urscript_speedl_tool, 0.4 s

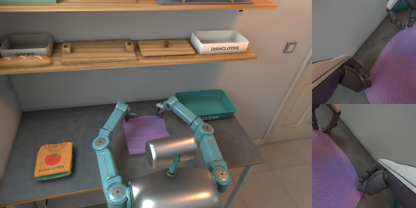R 103 1133 1222, 0 100 1, -46 -1 89, 5, tips 15 35 125, 21 55 126, 4 55 125. L -125 1132 1167, 0 100 0, -2 0 -100, 9, tips 15 -34 125, 21 -58 126, 4 -58 126. Base. Camera 1950, 4 64 77, 100 -7 0

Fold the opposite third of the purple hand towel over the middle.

speedl(in_tool([0.003, -0.005, 0.002, 0.00, 0.00, 0.00]), a=5) # right
rq_move(255) # right
set_thumb([0.000, 0.015, -0.001]) # right
set_index([0.001, -0.007, 0.002]) # right
set_middle([0.000, -0.016, -0.001]) # right
speedl(in_tool([0.003, 0.006, 0.003, 0.00, 0.00, 0.00]), a=5) # left
rq_move(255) # left
set_thumb([-0.001, -0.013, -0.001]) # left
set_index([0.000, 0.019, -0.004]) # left
set_middle([0.000, -0.008, -0.001]) # left
set_base([0.000, 0.000, 0.000])
